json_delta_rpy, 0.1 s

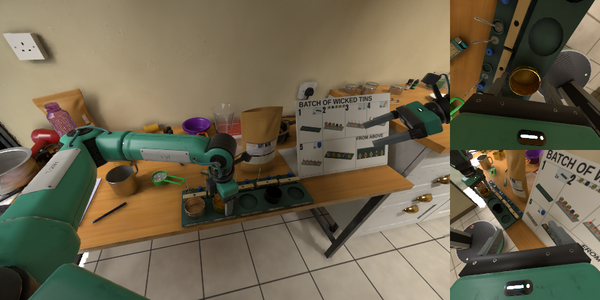R 697 -264 233, 3 77 -64, 100 -4 0, 100. L 455 138 40, 0 0 -100, -71 -70 0, 72. Base. Head 18 38. Camera 137 26 517, 75 24 -62, 31 -95 0

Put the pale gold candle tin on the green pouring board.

{"left": {"position": {"x": 1.0, "y": -0.4, "z": 8.1}}}
